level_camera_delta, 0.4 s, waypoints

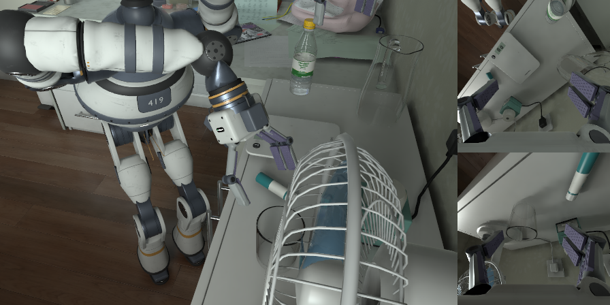R 66 422 414, 40 83 -39, 70 0 72, 106. L 239 262 742, 0 100 0, 86 0 52, 120. Camera 1348, 0 65 76, 100 0 0

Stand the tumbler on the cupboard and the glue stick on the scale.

R513527608525499527452 L500500500
